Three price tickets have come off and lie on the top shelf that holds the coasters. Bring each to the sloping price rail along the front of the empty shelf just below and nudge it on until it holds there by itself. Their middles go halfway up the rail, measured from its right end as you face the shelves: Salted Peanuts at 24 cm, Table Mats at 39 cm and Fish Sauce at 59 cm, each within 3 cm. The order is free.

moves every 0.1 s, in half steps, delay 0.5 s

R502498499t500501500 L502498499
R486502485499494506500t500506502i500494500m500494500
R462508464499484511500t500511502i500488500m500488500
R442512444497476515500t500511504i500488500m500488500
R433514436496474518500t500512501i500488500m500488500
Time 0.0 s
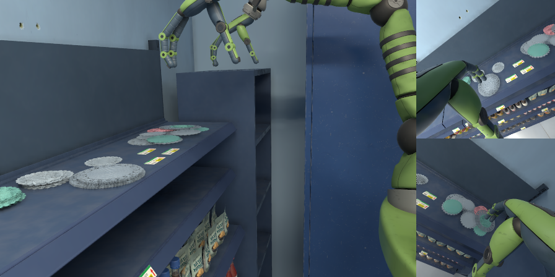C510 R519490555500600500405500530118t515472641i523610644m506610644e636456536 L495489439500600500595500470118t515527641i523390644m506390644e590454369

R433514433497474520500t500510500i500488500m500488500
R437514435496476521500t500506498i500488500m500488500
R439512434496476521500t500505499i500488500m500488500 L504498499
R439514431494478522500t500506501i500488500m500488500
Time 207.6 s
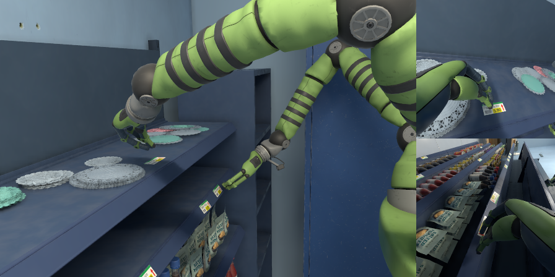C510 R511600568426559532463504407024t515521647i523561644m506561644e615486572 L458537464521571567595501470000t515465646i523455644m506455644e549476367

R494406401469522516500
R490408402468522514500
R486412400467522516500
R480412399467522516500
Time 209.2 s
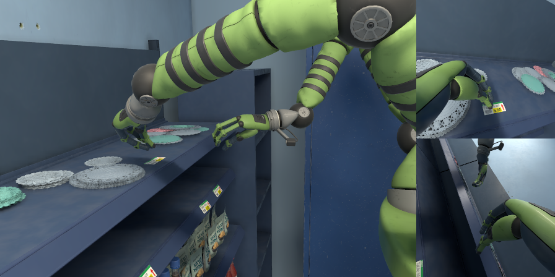C510 R504549512424558528437440451024t515521647i523561644m506561644e619464545 L458537463521571567595501470000t515465646i523455644m506455644e549476367

R401464425464518505500
R392478439464518502500e397548471
R388494460466518501500e399556477
R390506482467516500500e407558484
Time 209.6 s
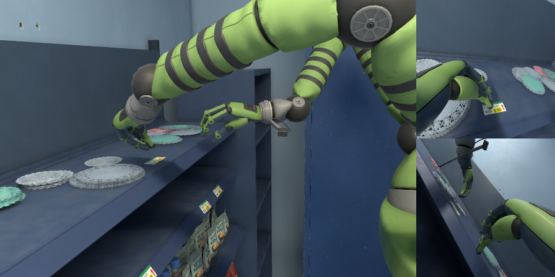C510 R494539497424560525435430471024t515521647i523561644m506561644e610464539 L458537463521571567595501470000t515465646i523455644m506455644e549476367

R406514499473514501500e423554489
R423516509477512500500
R452512509
hold
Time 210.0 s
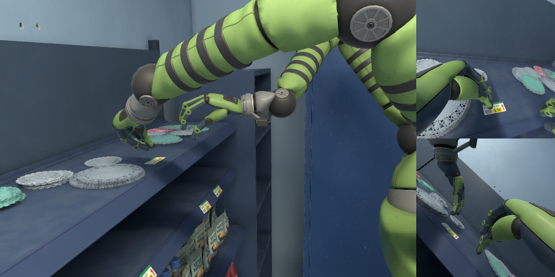C510 R479534485426564520434426491024t515521647i523561644m506561644e596470534 L458537463521571567595501470000t515465646i523455644m506455644e549476367

hold
R500498503498500501500
hold
hold
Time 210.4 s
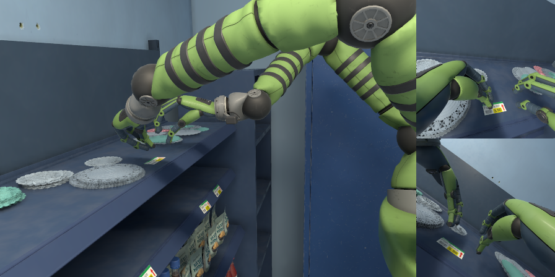C510 R464537484428567517433426507024t515521647i523561644m506561644e586477533 L458538463521571567595501470000t515465646i523455644m506455644e549476367

R503510500498500501500 L502506503
R503520500497500502500 L502514503
R501528502492500503500 L502522506
R502528503491500505500 L503524508
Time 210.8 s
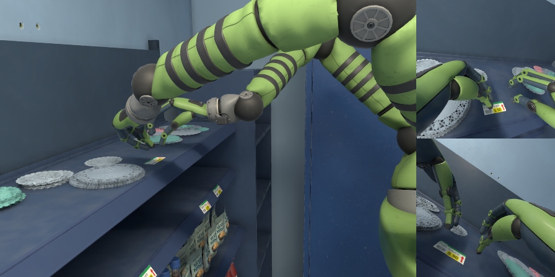C510 R462537484428567516433426510024t515521647i523561644m506561644e585478533 L458537463521571567595501470000t515465646i523455644m506455644e549476367

R502522503 L505524506
R503518500 L506522508
R503514498 L505518506
R501514494 L505512506
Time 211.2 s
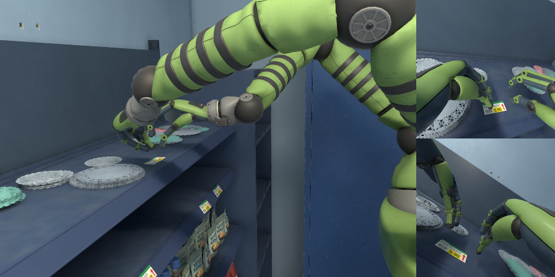C510 R462540484427567515434426511024t515521647i523561644m506561644e583479533 L458539464521571567595501470000t515465646i523455644m506455644e548477367

R500508490
R499506486 L504502502
R497504482
R497504482t501497500
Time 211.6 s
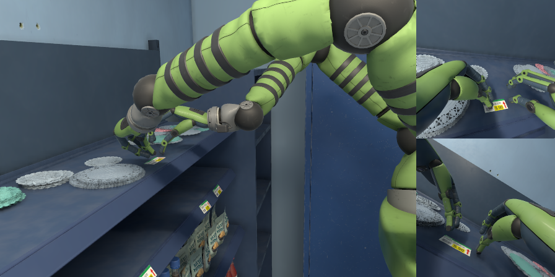C510 R462543484426566513435425513024t515521647i523561644m506561644e582481534 L458543465521571567595501470000t515465646i523455644m506455644e547478366

R496502485t501496500
R499502488t501495500
R499502488t502494500
R499504488
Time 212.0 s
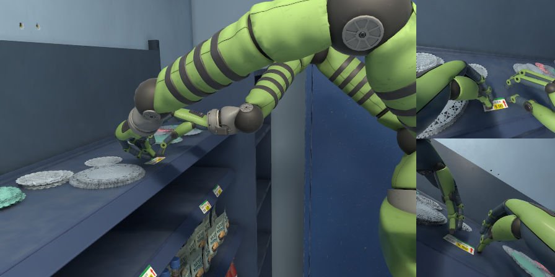C510 R461544482426566513435425513022t514524647i523561644m506561644e581482533 L459544465521571567595501470000t515465646i523455644m506455644e546479366

Rt504494500
hold
Rt506494500
Rt507494500
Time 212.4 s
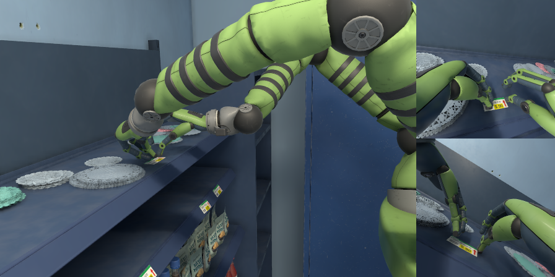C510 R461544481426566513435425513023t512523647i523561644m506561644e580482532 L459544465521571567595501470000t515465646i523455644m506455644e546479366

hold
Rt508494500
Rt509493499
hold
Rt510493499
R500504487
R501504484
Rt510492499
R499504483 L502498499
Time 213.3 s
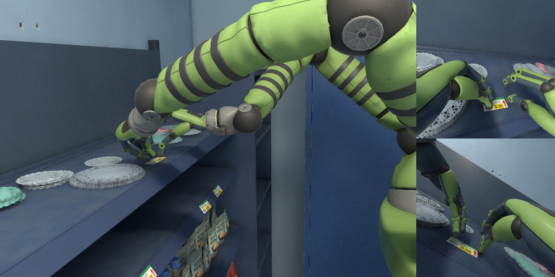C510 R460544481426566513435425513024t513522646i523561644m506561644e580482531 L459544465521571567595501470000t515465646i523455644m506455644e546479366

Rt511492499
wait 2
Rt512492499 L502504503
L505508506
L505512506
Rt513493499 L504512505
L501510502
R502506483493498500500 L502508499
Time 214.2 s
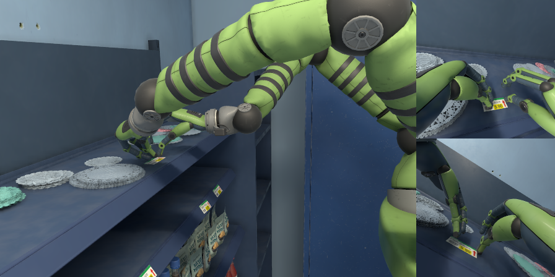C510 R460544481426566514435425512025t513521646i523561644m506561644e580482531 L459544465521571567595501470000t515465646i523455644m506455644e546479366

R503506488484498505500t513493499
R504506492473498508500 L503506498
R506506495463498511500t513493499e492522532
R505506496460498511500e491526535
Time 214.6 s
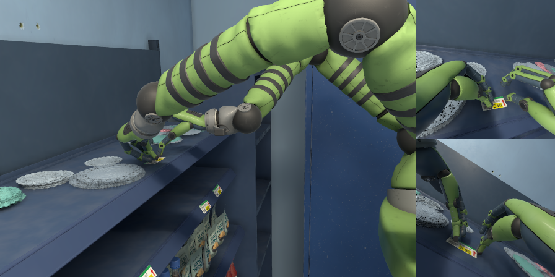C510 R460543481426566514435425512025t514521646i523561644m506561644e580482531 L459546467520571567595501470000t515465646i523455644m506455643e545480367

R504502492469498509500t513492499
R500498487479498506500
R499494483
R500492480
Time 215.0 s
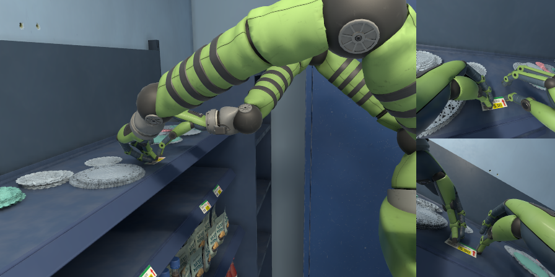C510 R461544482425565508437425519024t514521647i523561644m506561644e580483534 L459546467520571567595501470000t515465646i523455644m506456643e545480367

Rt512493499
hold
Rt512495499
hold
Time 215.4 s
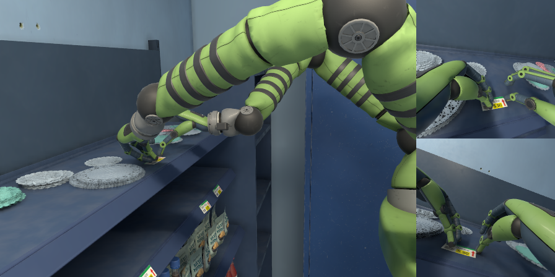C510 R461544484423563500439426528025t515520647i523561644m506561644e580485538 L459546467520571567595501470000t515465646i523455644m506456643e545480367

Rt512496499
hold
Rt512497499
R501494479
R501492479
R501490479t512497500
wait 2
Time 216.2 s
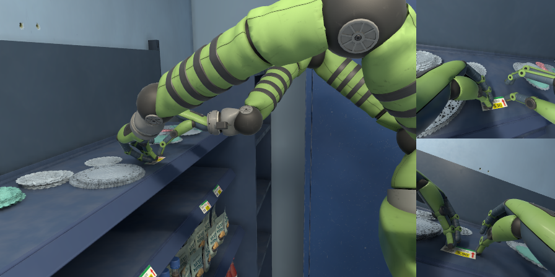C510 R461543484422563500439426528027t515519647i523561644m506561644e580485538 L459546467520571567595501470000t515465646i523455644m506456643e545479367

R500496480t512498500
hold
hold
hold
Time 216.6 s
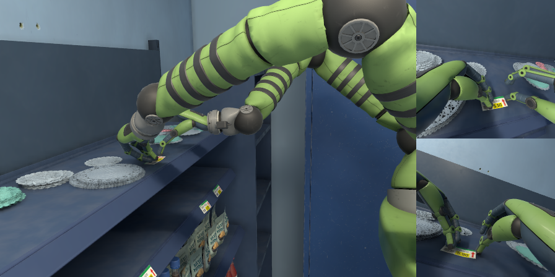C510 R461543483422563499439426528026t515520647i523561644m506561644e581484538 L459546467520571567595501470000t515465646i523455644m506456643e545479367

hold
R503500488t512498500
R504502492
R506502498
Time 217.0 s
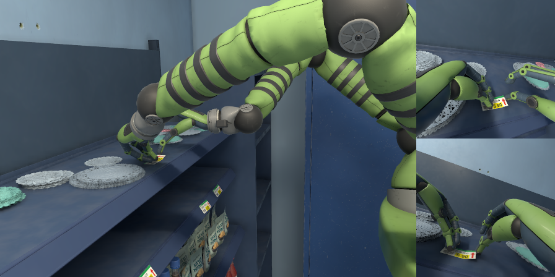C510 R461542483422563499439426528026t515520647i523561644m506561644e581484538 L459546467520571567595501470000t515465646i523455644m506456643e545480367

R506502501498500501500t509498499
R507502500510500497500
R506502498522500493500t505497499
R505502494533500490500 L502506496
